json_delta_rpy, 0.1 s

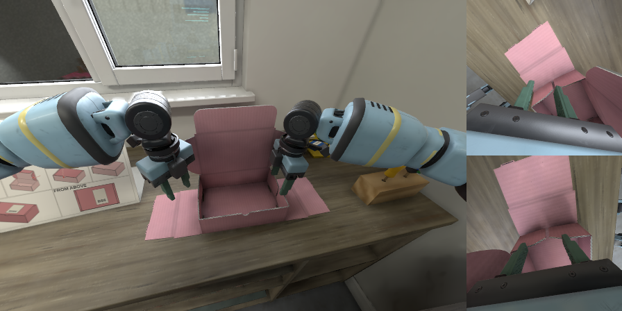R 561 -127 81, 1 7 -100, -99 -16 -2, 69. L 492 157 117, 1 -2 -100, 82 -57 2, 40. Base. Camera 233 3 445, 78 3 -63, 3 -100 0

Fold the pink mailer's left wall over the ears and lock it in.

{"right": {"grip": 0.64}, "left": {"position": {"x": 2.3, "y": 8.6, "z": -3.6}, "rotation": {"roll": -0.6, "pitch": -0.3, "yaw": -4.0}}}
